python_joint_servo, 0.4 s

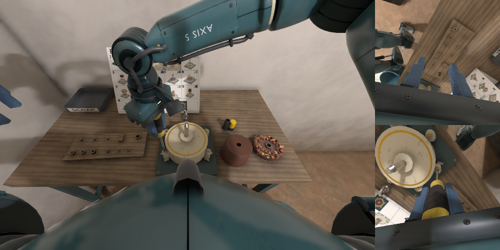R joints 119 -2 -107 96 -62 71 28, 346 86 190, 0 -1 -100, -88 48 -1, 29. L joints 132 86 -101 119 -71 115 -33, 310 389 296, 0 0 -100, 94 34 0, 44. Torso joints 388. Base. Head 0 50. Camera 106 0 492, 64 0 -77, 0 -100 0
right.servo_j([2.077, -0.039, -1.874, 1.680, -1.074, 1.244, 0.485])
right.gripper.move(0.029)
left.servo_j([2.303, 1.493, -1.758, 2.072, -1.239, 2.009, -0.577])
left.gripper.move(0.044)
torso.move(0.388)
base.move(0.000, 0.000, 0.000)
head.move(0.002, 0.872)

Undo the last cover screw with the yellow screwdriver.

right.servo_j([1.962, -0.010, -1.778, 1.686, -1.192, 1.338, -0.425])
right.gripper.move(0.000)
left.servo_j([2.302, 1.492, -1.759, 2.072, -1.240, 2.008, -0.577])
